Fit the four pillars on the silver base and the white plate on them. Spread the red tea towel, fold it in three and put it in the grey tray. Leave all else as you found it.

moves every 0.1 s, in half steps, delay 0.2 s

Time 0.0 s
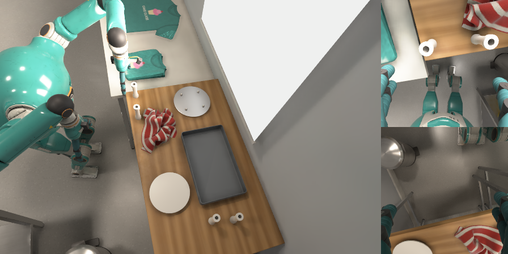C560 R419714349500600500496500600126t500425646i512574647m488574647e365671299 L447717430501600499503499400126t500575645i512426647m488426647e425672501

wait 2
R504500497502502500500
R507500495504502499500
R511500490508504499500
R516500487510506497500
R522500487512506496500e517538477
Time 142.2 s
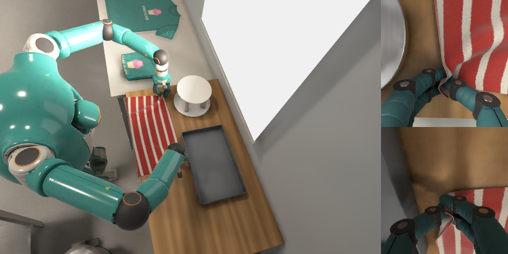C560 R511758346509597520404514476000t500499644i512501647m488504646e477661278 L489758441504599483403500476000t500504646i512498647m488493647e420700487

hold
hold
hold
hold
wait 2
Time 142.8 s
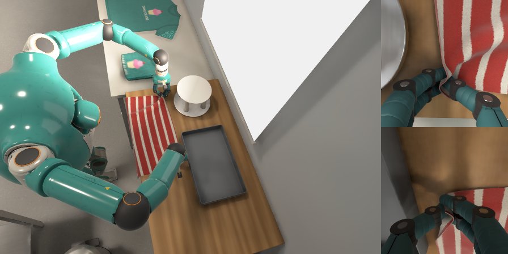C560 R511758346509597520404514476000t500499644i512501647m488504646e477661278 L489758441504599483403500476000t500504646i512498647m488493647e420700487

hold
hold
hold
hold
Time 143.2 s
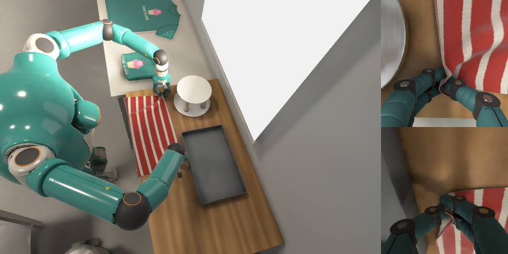C560 R511758346509597520404514476000t500499644i512501647m488504646e477661278 L489758441504599483403500476000t500504646i512498647m488494647e420700487

hold
hold
hold
hold
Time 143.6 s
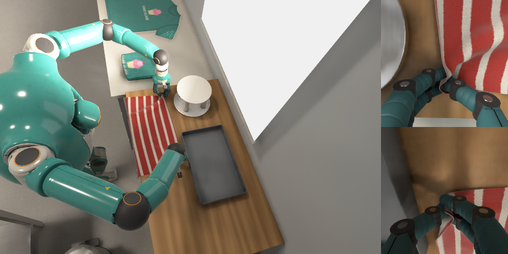C560 R511758346509597520404514476000t500499644i512501647m488504646e477661278 L489758441504599483403500476000t500504646i512498647m488494647e420700487

hold
hold
hold
hold
hold
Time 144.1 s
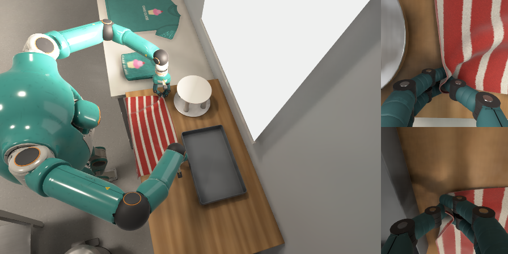C560 R511758346509597520404514476000t500499644i512501647m488504646e477661278 L489758441504599483403500476000t500504646i512498647m488494647e420700487

hold
hold
hold
hold
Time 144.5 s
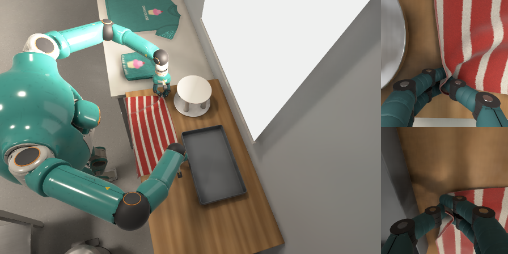C560 R511758346509597520404514476000t500499644i512501647m488504646e477661278 L489758441504599483403500476000t500504646i512498647m488494647e420700487

hold
hold
hold
hold
